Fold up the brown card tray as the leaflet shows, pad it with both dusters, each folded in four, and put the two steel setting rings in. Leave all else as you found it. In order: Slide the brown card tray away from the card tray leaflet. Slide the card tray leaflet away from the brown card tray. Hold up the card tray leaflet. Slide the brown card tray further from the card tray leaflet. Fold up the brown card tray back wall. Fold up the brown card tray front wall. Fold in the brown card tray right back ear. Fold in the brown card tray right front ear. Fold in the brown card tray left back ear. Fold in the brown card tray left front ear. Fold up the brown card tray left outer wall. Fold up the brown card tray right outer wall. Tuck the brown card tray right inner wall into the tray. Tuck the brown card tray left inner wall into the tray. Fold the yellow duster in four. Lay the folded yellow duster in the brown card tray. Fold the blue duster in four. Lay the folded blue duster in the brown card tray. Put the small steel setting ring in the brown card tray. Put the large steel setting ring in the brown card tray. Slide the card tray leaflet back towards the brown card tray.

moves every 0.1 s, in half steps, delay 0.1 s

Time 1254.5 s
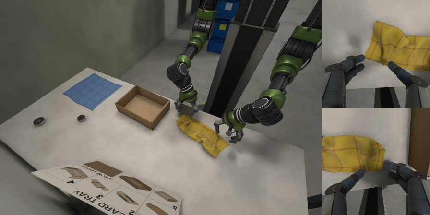C549 R529654372498600498418500558052t500465646i512534647m488534647e557585459 L572654334498600498421500561052t500535646i512466647m488466647e641583391

R488436487496496501500 L497434490496494501500t500501500i500499500
R491454492496498501500 L498454494
R497476497
L500494500
hold
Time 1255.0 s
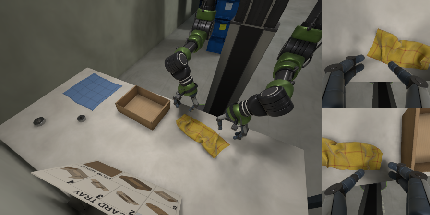C549 R527644370497600495417500556053t500464646i512535647m488535647e556585458 L571644332498600496419501559054t500536645i512465647m488465647e641584392

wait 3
R503498501 L503498501
hold
hold
R514514498502500499500t500501500i500499500m500499500 L501514508t500498500i500502500m500502500
R526530496m500499500 L500530515t500494499i500504499m500504499
R534540494504500499500t500504499i500496499m500497499 L500540521502498499500t500498500i500502500m500502500
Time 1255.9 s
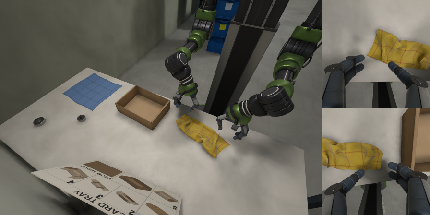C549 R529645369498600496417500556053t500465646i512534647m488535647e556585458 L571645333498600496419501559052t500535645i512466647m488466647e641584392

R534540494t500503500i500497500m500497500 L500542521t500494499i500505500m500505500
R532538494502500499500t500503500i500497500 L498540520504498499500t500498500i500501500m500501500
R528538495501500497500t500507499i500495499m500495500 L500538519504498499500t500494499i500504499m500504499
R524538497501500497500t500501500i500499500m500499500 L499536515t500499500i500501500m500501500
R520536496503500497500t500505499i500496499m500496499 L500534513502498499500t500496500i500504500m500504500
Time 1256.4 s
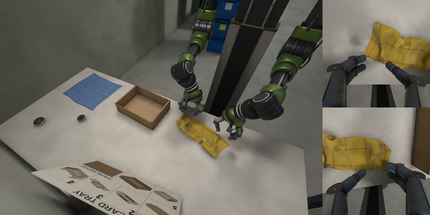C549 R535654368499600498417500556042t500471645i512529646m488530646e557585457 L571654337499600498418500558041t500528645i512471646m488471646e641584393

R516534499t500500501i500499500m500498500 L501534510502498499500t500500501i500500501m500500501
R512530498t500504500i500497500m500497500 L500530506502498499500t500495500i500504500m500504500
R507528502502500499500t500499501i500500501m500500501 L501530504502498499500t500502500i500500501m500500501
R503528501 L501528502t500503500
R501528502t500498500 L501528502i500499500m500499500
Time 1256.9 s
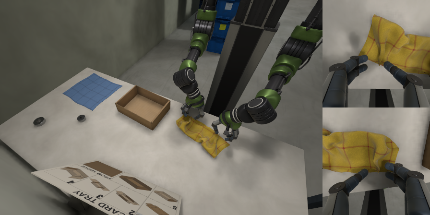C549 R538661367500600500417500556037t500473645i512527646m488528646e556585455 L571661338499600499418500557036t500525645i512473646m488473646e640584392

R501526502 L501526502
R501524502 L501524502
R501522502 L501522502
R501520502 L501520502
R501520502 L501518502
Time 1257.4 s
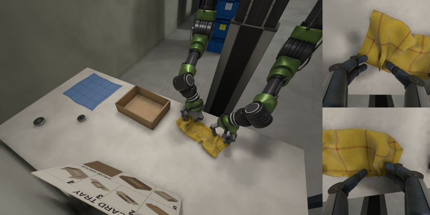C549 R538667367500600501417500556040t500471645i512528647m488529647e556584453 L571667338500600500418500557040t500529645i512473647m488472647e639583390

L501512502
hold
hold
hold
R503498501i500499500m500499500 Lt500498500i500502500m500502500
R504500499t500504499i500497499m500497499 L499498503
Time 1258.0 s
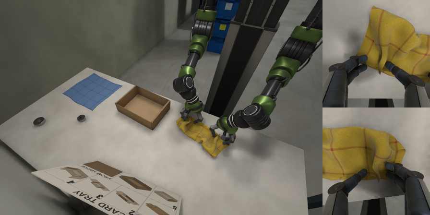C549 R538669367500600501417500556040t500471645i512528647m488528647e555584452 L571669338500600500418500557039t500529645i512473647m488473647e638583390

Rt500503500i500496500m500496500 L495498506i500503500m500503500
R504498499t500502500i500498500m500498500 Lt500499500i500501500
R504498499t500505499i500495499m500495499 L495500506t500494499i500504499m500505499
Rt500504500i500495500m500495500 L495500506t500496500i500505500m500505500
R504500499 L495498506t500496500
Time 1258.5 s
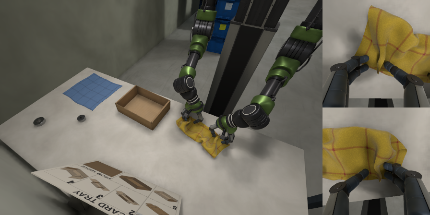C549 R539669367500600501417500556029t500477645i512522646m488523646e555584452 L570669339500600500418500557029t500524645i512477646m488478646e638583390

R504498499t500503501i500496501m500496501 L495498506t500497501i500504501m500504501
R506498498t500504500i500495500m500495500 Lt500497500i500504500m500504500
Rt500504500i500495500m500495500 L497500503t500496500i500505500m500505500
R504500501t500504500i500495500m500495500 L497498503t500496500i500505500m500505500
R504500501t500504500i500495500m500495500 L495498506t500496500i500505500m500505500
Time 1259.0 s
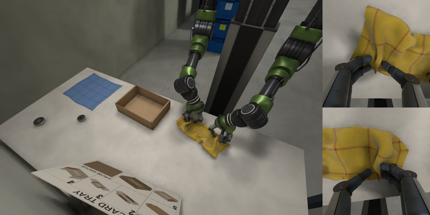C549 R539669366500600500417499556017t500482645i512516647m488516647e555584452 L569669340500600500418500557018t500519645i512484647m488484647e638583390

R504498501t500504500i500495500m500495500 L495498506t500496500i500505500m500505500
R506498498t500504500i500494500m500495500 L495500506t500496500i500505500m500505500
Rt500504500i500495500m500495500 L495500506t500496500i500505500m500505500
R504500499t500504501i500494500m500494500 Lt500496501i500505500m500505500
Rt500504501i500494500m500494500 L497498505t500496501i500505500m500506500
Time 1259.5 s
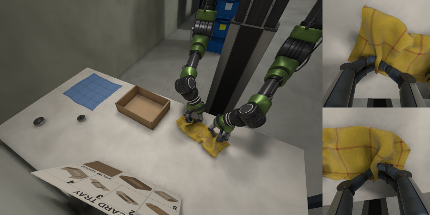C549 R540669366500600500417499556005t500487645i512509647m488510647e556584451 L568669340500600500417500557006t500513645i512490647m488490647e637583390

R503498501t500505500i500494500m500494500 Lt500495500i500506500m500506500
Rt500506500i500494500m500494500 Lt500494500i500506500m500506500
Rt500507499m500494499 Lt500494499i500506499m500506499
Rt500504498i500496498m500497498 Lt500493499i500505499m500505499
Rt500510495i500491496m500492496 Lt500494498i500505498m500506498
Rt500514493i500487494m500488494 Lt500489495i500509496m500510496
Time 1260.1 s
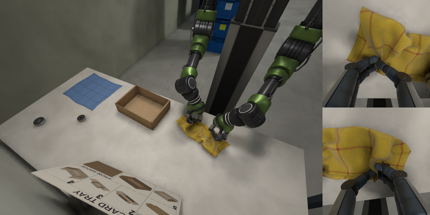C549 R540669366500600500417500556000t500491646i512504648m488505647e556584451 L567669341500600500418500557000t500509647i512495648m488495648e637583390

Rt500517492i500486493m500486494 Lt500484492i500513494m500514494
R499490498 L500490500t500484492i500513494m500514493
R496478495 L499478496t500484492i500513494
R493464492i500486494 L498464494
R493456490 L496454493
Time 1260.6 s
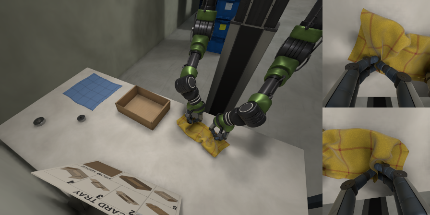C549 R540666365500600500417500556000t500491646i512504648m488504647e556584451 L567666340499600500418500557000t500508647i512496647m488496648e638583390

R492450488 L496448493
R489444487 L493444492
R489442485 L495444491
R489442485 L495442491
R491444486 L495444491
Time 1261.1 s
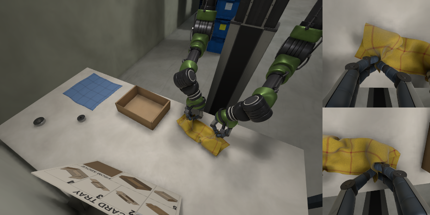C549 R537655362500600500417500556000t500491646i512504648m488504647e555584450 L566655338500600500418500557000t500508647i512496647m488496648e638583391

R492446488 L493446492
R493452490 L494452494
R493460490 L496458495
R496472493 L497472499
L500486500
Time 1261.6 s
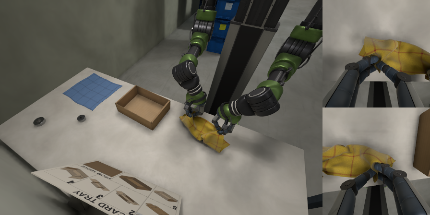C549 R536645359500600500417500556000t500491646i512504648m488504647e554583449 L565645336500600500418500557000t500508647i512496647m488496648e638583390

hold
hold
hold
R494474495 L496474495502500499500
R488450487501500497500 L493450490
R481432481503500497500 L490430482504500499500
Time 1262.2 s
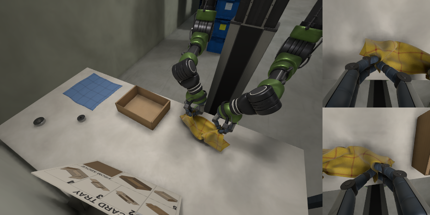C549 R535641358500600501417500556000t500491646i512504648m488504647e553583447 L564641335500600500418500557000t500508647i512496647m488496648e637582389

R481430479505500496500 L490430480503500497500
R480432477 L487432479505500496500
R480434477503500497500 L487434479
R480438477503500497500 L486436477503500497500
R480440477505500496500 L486440477503500497500
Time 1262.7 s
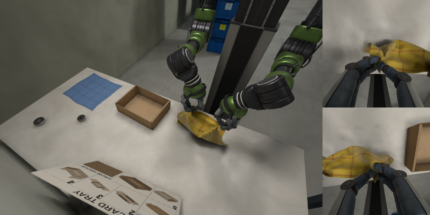C549 R530627352502600503417500556000t500491646i512504648m488504647e549580439 L561627330502600503418499557000t500508647i512496647m488496648e632580383

R480446475 L484446476505500496500
R477450474504500499500 L484450476505500496500
R476454472504500499500 L483454474
R476458472506500498500 L483458474503500497500
R478464471 L481464473
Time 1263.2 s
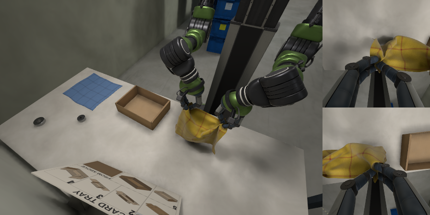C549 R525616346504600507417500556000t500491646i512504648m488504647e544575430 L557616324504600506418500557000t500508647i512496647m488496648e626576375

R478466469503500497500 L480466471504500499500
R476468470 L478468469
R475468468 L478468469502500499500
R475470466 L477470467
R474470464502500499500 L476470465501500497500
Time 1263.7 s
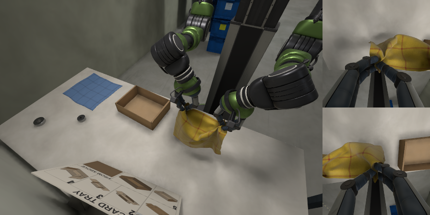C549 R520610339506599509417500556000t500491646i512504648m488504647e539569421 L553609317505600508418499557000t500508647i512496647m488496648e620570368

R472472465 L476472464
R471474463502500499500 L475474462
R471478463 L473476460502500499500
R471478461502500499500 L473478460
R471482461 L470480459502500499500
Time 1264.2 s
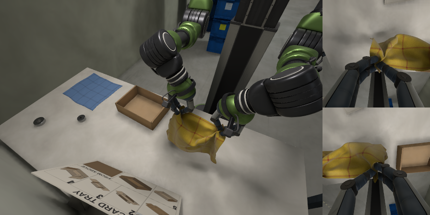C549 R514605330506599510417499556000t500491646i512503648m488504647e534560412 L547604308506599510418500557000t500508647i512496647m488496648e613561359

R470484459501500497500 L470484457
R470488459 L469488455
R470490459 L470490457502500499500
R479494473500500500500 L480494471
L492494488500500500500
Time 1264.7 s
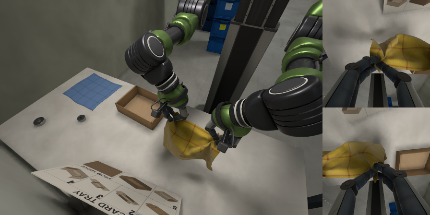C549 R507602321508599512417500556000t500491646i512503648m488504647e528547402 L540602299507599512418499557000t500508647i512496647m488496648e606548349

hold
hold
hold
hold
L501500502
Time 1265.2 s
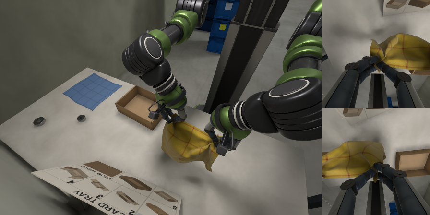C549 R507602321508599511417500556000t500491646i512503648m488504647e528546402 L540602298507599511418499557000t500508647i512496647m488496648e606548349

hold
R504508505 L504508505
R508528512498500501500 L508528512498500501500
R513548521 L514548519496500501500
R515558527497500503500 L518560524
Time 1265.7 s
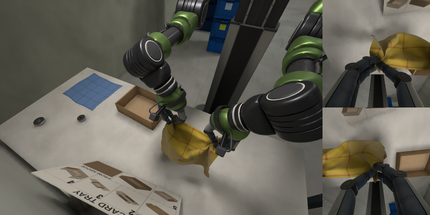C549 R508607322507599511417500556000t500491646i512503648m488504647e529549403 L541606299507599511418500557000t500508647i512496647m488496648e607550351

R515558529497500503500 L519560526497500503500
R518558530497500503500 L521558527497500503500
R520556531497500503500 L522556531497500503500
R524552536 L525552534497500503500
R527548540496500501500 L527550538
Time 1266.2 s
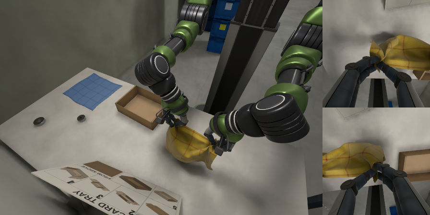C549 R511620328505599509417499556000t500491646i512503648m488504647e533558411 L545619305505600508418499557000t500508647i512496647m488496648e612559357

R530544543496500501500 L530546543496500501500
R533544546496500501500 L532544547496500501500
R535542550497500503500 L535542550
R536542554 L535542552497500503500
R536542554 L538542553
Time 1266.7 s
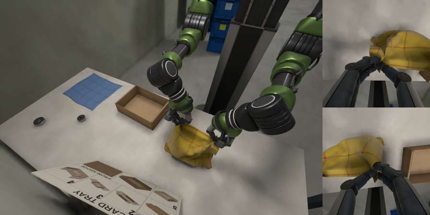C549 R518629338504600506417500556000t500491646i512503648m488504647e539569422 L551629315504600506418500557000t500508647i512496647m488496648e620570368

R538544553498500501500 L538544553
R538544553496500501500 L537544551498500501500
R538548553497500503500 L535548552496500501500
R538550553497500503500 L536550554497500503500
R538554553497500503500 L538554555497500503500
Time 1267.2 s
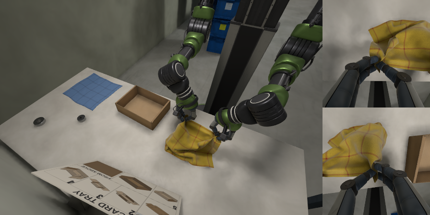C549 R526640349502600504417500556000t500491646i512503648m488504647e546578435 L559640326502600504418500557000t500508647i512496647m488496648e629578379

R538558555 L538558555497500503500
R538560555496500501500 L538562555497500503500
R538560555496500501500 L538562555497500503500
R536558554495500504500 L537558551497500503500
R532554549 L534552548496500501500
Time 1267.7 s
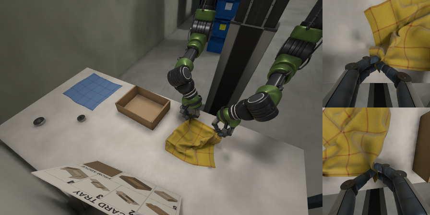C549 R533653361501600502417500556000t500491646i512503648m488504647e553583448 L567653338500600501418499557000t500508647i512496647m488496648e639583390

R531546545497500503500 L531548545496500501500
R527540540 L527542540
R526538536 L526538536
R524534535 L523534533
R522532531 L523532533
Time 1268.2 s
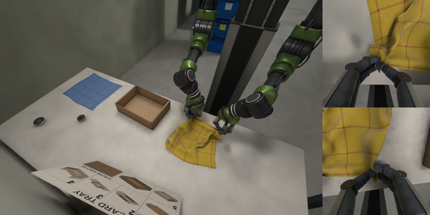C549 R539662369500600500417500556000t500491646i512503648m488504647e557585456 L573662346500600500418500557000t500508647i512496647m488496648e645585398

R520530531 L520528529
R519526527 L520526529
R519524527 L519524526
R516520524 L518522524
R515518520 L515518520
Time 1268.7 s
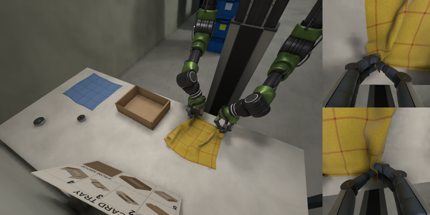C549 R543668375500600500417500556000t500491646i512503648m488504647e559585460 L576668351500600500418500557000t500508647i512496647m488496648e647585401

R511514515 L511512515
R507508510 L505506509
hold
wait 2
R501504502 L503504501
R501508502 L503508501
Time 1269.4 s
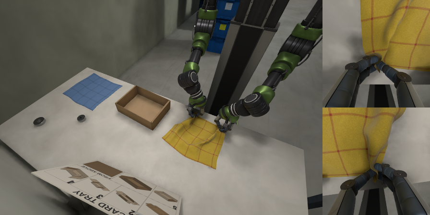C549 R544670377500600500417500556000t500491646i512503648m488504647e560586463 L578670354500600500418500557000t500508647i512496647m488496648e649586403

R499508503t500512494i500492495m500492495 L504508501t500489494i500508496m500509495
R495506506t500506497i500498497m500498497 L506506498t500495497i500502498m500503497
R494506506t500494499i500510499m500509499 L507506496t500506499i500490499m500491499
R492504507t500499500i500505500m500504500 L509504495t500501499i500495499m500496499
R494502506t500490500i500514500m500512500 L509504495t500510500i500486500m500488500
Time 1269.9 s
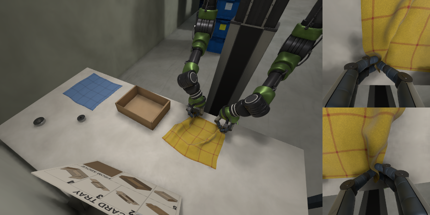C549 R544671377500600500417500556000t500491645i512506646m488507647e560586462 L578671354499600500418500557000t500510645i512495646m488494647e649586402

R494500508t500494500i500510500m500509500 L510500497t500506500i500491500m500491500
R494500508t500487500i500516500m500516500 L510500497t500512500i500484500m500484500
R492500507t500491500i500511500m500511500 L510500497i500489500
R492500507t500487500i500514500m500514500 L507500496t500512500i500486500m500485500
R494500506t500489500i500512500m500512500 L507500496t500511499i500487500m500487500
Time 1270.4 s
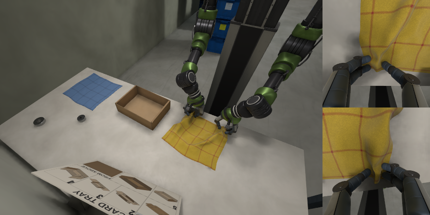C549 R542671379500600500417500556029t500477645i512523646m488523646e560586463 L580671352500600500418500557029t500523645i512477645m488477645e649586403

R494500506t500489499i500511500m500511500 L507500496t500509500i500489500m500488500
R494500506t500490499i500510500m500510500 L509500495t500504500i500489500m500489500
R494500506t500498500i500505500m500505500 L510500497t500501501i500494501m500494501
R494500506t500509499i500495500m500495500 L510500497t500494499i500505500m500505500
R495500506t500516498i500489499m500488499 L508500498t500489498i500512500m500511500
